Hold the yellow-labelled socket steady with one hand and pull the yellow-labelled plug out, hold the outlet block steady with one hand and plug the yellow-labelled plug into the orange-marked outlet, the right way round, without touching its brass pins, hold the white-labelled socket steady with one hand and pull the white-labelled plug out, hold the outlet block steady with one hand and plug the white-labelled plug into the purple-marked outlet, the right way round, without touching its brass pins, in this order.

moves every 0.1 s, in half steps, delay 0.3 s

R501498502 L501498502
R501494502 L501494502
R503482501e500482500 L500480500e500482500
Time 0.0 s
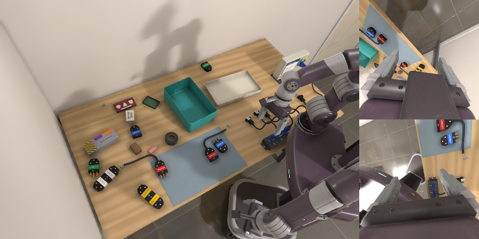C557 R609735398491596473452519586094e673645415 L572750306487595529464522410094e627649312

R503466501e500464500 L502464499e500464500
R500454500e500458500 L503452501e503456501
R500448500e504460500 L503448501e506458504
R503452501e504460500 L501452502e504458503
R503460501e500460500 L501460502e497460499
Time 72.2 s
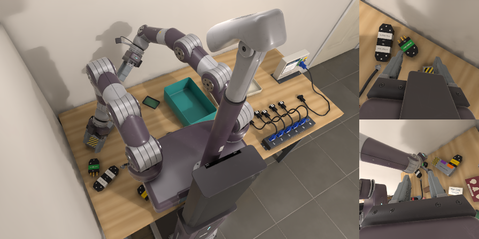C557 R443725449450553432461556573042e517671442 L411785390464578450424507565074e442672407

L502498499476550467500
L502500499467564458500
L504498498464570453500
L502498499464568453500
L502498499464570453500
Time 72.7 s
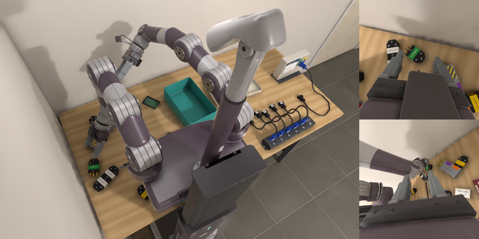C557 R443723448449549430462560570042e517670442 L412784386461576449448528581074e442671407

L503498496464570453500
L502498499464570453500
L502498499464570453500
L502498499464568453500
L502498499466568452500
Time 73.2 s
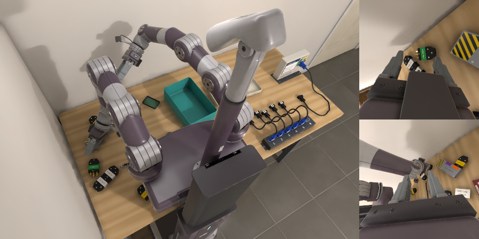C557 R443723448449549430462560570042e517670442 L412784386461576448527563573074e442671408

L502498499466570452500
L502498499466568456500
L503498496472556465500
L503498496481540474500
L505500491490524483500
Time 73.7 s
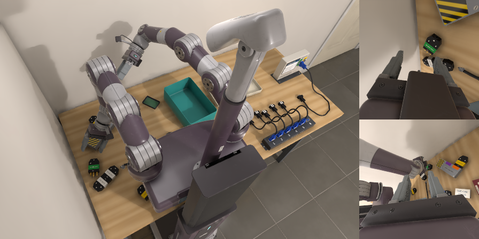C557 R443723448449549430462560570042e517670442 L412784386462576448585551511074e441671408

L508504480498514490500
L514508464500512491500
L519512451500516487500
L523514441500522482500
L526516430499526479500
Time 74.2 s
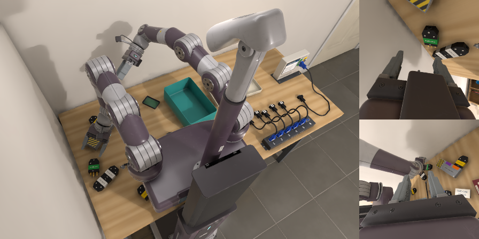C557 R443723448449549430462560570042e517670442 L413785384461577449592528473074e441671408

L528516429499526479500
L527516432499526480500
L526514439500524482500
L523512447499520483500
L517508461498514487500
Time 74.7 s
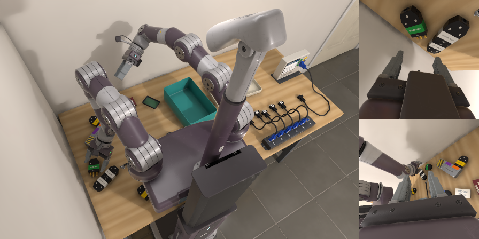C557 R443723448449549430462560570042e517670442 L419789367466583457588512453074e433673401

L512506474499508494500
L507502488501504497500
hold
hold
hold
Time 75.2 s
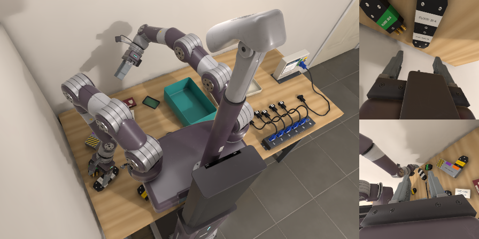C557 R443723448449549430462560570042e517671442 L424793355471588462580500439074e424677391

L500510496498500501491
L496524491
L495540489498500501500
L495552489
L497548493
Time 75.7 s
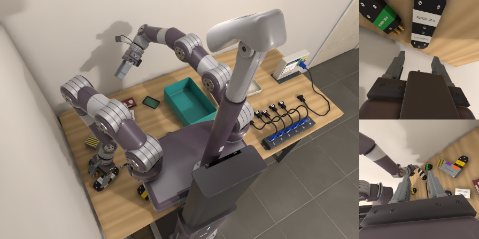C557 R443723448449549430462560570042e517671442 L424795354470588462579500439065e424678390

R504496498 L501538497
L504524500500500500500
L504512500
L502504499
hold
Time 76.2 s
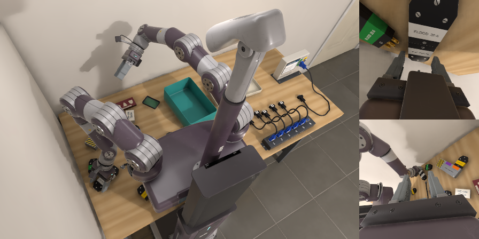C557 R443723448449550430462560570042e517670442 L423808352471587461579499439065e419692390

hold
L502498499500500500460
L502498499500500500460
L504498500500500500460
L503498501500500500490
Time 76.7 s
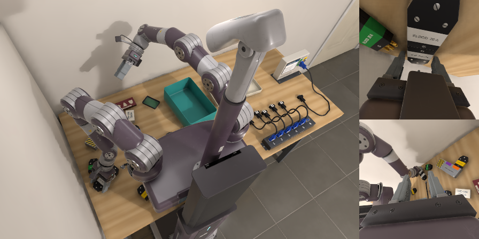C557 R443723447449550430462560570042e517670442 L422809352471587461579499439064e419694390

L502498499500500500490
L502498499500500500490
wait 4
R500504491 L504488498
R495510485 L502476499
R492512479500502500500 L502462504501500502500
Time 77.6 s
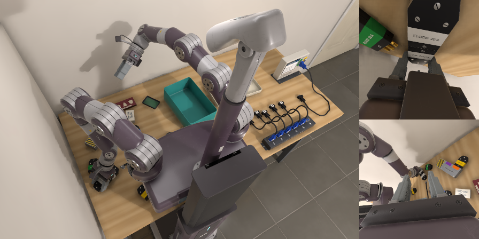C557 R443723448449549430462560570042e517670442 L422809352471587461579499439050e419694390

R491514476 L501446511504500505500
R494514478e496504495 L499432525510500506500e519426507
R496510482 L496424542515500508500
R498504490 L492420557522500514500
R503502496 L490420567526500517500e562406495
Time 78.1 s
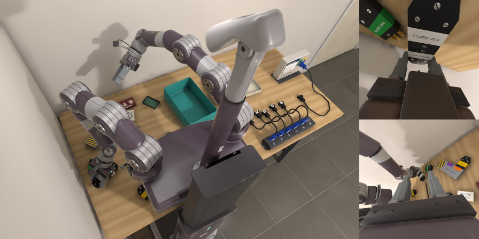C557 R440726443448549430463561570042e516670440 L422799354469588463579503439050e421685390

L489418574527500516500e575404486
Re500502500 L490418576527500516500e578410474
L489420579530502517500
L487422579531502518500
L487424579531500518500
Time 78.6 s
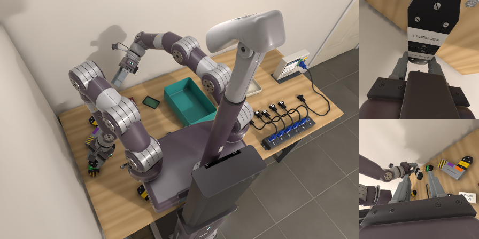C557 R439728441448549430463561570042e515671439 L419777372457589483577526442050e436660390

L487426584533500518500
L488428586533502518500
L487432584531502518500
L488440577530500517500
L490446567527500516500
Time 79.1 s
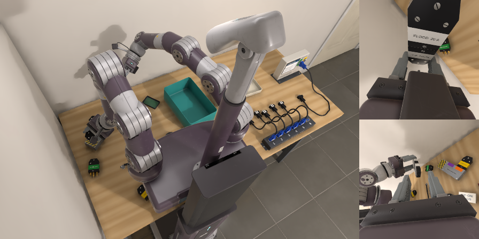C557 R439728441448549430463561570042e515671439 L416756394442581508570554453050e454641383

L493460550519502513500
L497474530512502507500
L501486515
L502494504504500503500
hold
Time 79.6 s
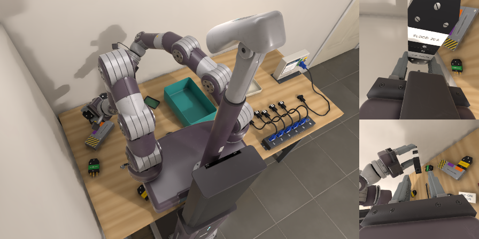C557 R439728441448549430463561570042e515671439 L413743412432569526561572467050e463637380

hold
R497500493501498502500
R490506485499496503500
R481514474499496503500
R474518464501496502500
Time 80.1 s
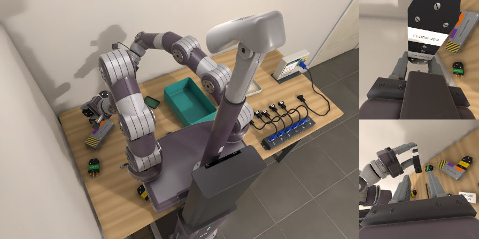C557 R439728441448549430463560570042e515671439 L412742413431567527560574469050e463637380

R473522457
R475526457
R480522463
R484516472
R491510482
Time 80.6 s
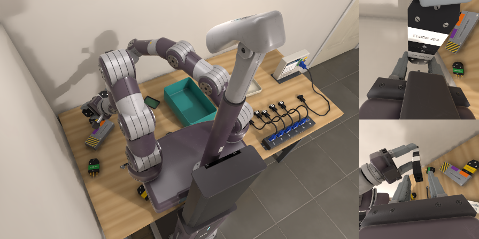C557 R432733432450549428460560569042e510675436 L412742413431567527560574469050e463637380

R498506490
R500500496
hold
hold
R504498498500500500460
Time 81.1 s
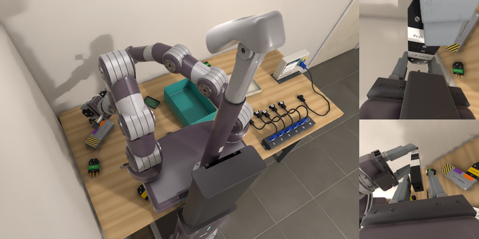C557 R429737427450549428460560569042e507677433 L412742413431567527560574469050e463637380

R504498498500500500460
R504498498500500500470
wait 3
R505496502 L502498499
R506494504 L499498498
R510494506 L497500495498498501500
R513492509 L497502493e498506501
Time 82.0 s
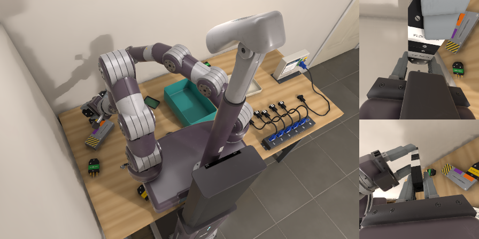C557 R429737427450549428460560569023e507677433 L412742413431567527560574469050e463637380

R517490512 L494502492498496501500e497508504
R518488516 L493502490e496508506
R520488519 L492502488496494502500e494506510
R524488522 L492504488e494508510
R525486526501500502500 Le494508507
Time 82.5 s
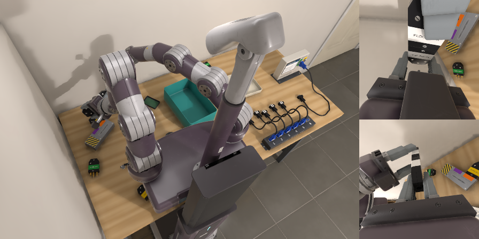C557 R429737427450549429460560569023e508677433 L412742413432568528560574468050e463637379

R522488518
R520490515
R521490517
R521490517
R518490514
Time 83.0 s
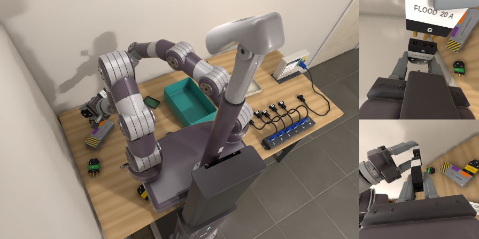C557 R433734432449548429460560569023e510675435 L411743412431568525560573469050e462637380

R512494507
hold
hold
hold
R510494506 L506504488497500499500
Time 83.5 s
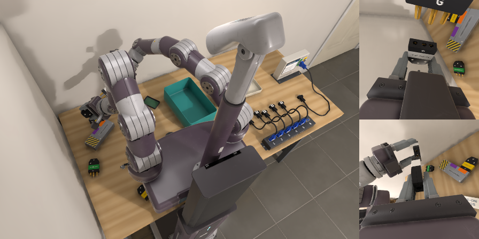C557 R438733436449549429460560569023e513673437 L411743412431568525560573469050e463637380

R520494515500502500500 L509512476491500495500
R529502524502506495500 L510524460485500492500
R535512528505510491500 L513536443481500487500
R537526527507518488500 L516546431475500485500
R537542527509524482500 L518556421472500482500
R535550523510526480500 L517560419471500481500
